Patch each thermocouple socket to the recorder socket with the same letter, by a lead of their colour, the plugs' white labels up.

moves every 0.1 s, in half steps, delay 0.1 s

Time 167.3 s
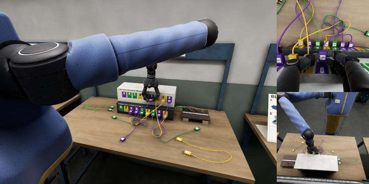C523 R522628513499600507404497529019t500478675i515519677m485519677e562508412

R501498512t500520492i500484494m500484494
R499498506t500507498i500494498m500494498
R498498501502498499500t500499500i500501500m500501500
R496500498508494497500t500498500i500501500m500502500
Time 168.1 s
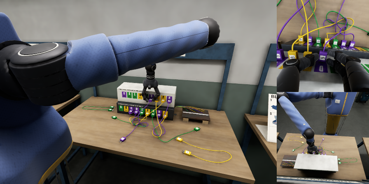C523 R522629514504599516402500522023t500477675i515523678m485521677e564508409

R495510489525476487500t500497502i500499500m500497501
R497506492516486491500
R498504497t500497501m500496500
Rt500508497i500491497m500494497
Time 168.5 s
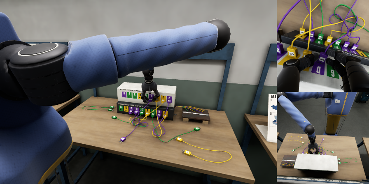C523 R522630512509594532401507507022t500477676i515523678m485520678e568510401

Rt500520491i500482493m500485493
Rt500529486i500476490m500479490
Rt500528487i500478491m500479491
R499498498
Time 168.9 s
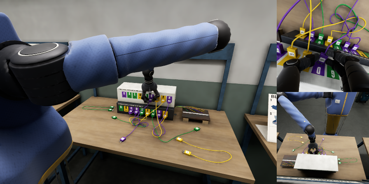C523 R522631512509594532401507507016t500479674i515517676m485518677e569510400

Rm500478491
R499498498
hold
hold
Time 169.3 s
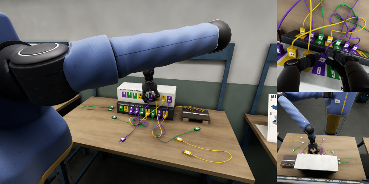C523 R522631512509594532400507507015t500480674i515517676m485518677e569510400

R503494498492488503500e496490505
R507492500483478504500
R507492503488480504500
R504496509496490501500
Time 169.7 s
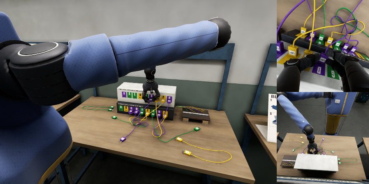C523 R523630512505596528400505499015t500481674i515517676m485519677e568508401

R505498514500494500500
R505498518500496500500
R505500518
R506500520
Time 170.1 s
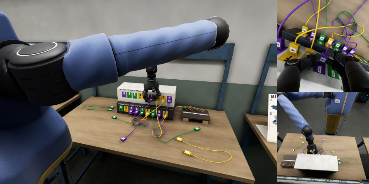C523 R524630513503597525400505494015t500482674i515518677m485519678e567508402

R504500517502498499500
hold
hold
R509498516504490502500
